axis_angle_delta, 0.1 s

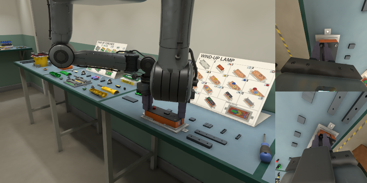R 336 -100 858, -1 0 -100, -79 -61 1, 15. L 287 58 860, 0 0 -100, 98 -21 0, 15. Base. Camera -362 -514 1245, 67 66 -34, 70 -71 0

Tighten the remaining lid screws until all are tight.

right position: 0.0 -0.1 0.0; rotation: 0.01 0.00 1.00 28.5
left position: 0.0 0.0 0.0; rotation: 0.00 0.00 1.00 28.5
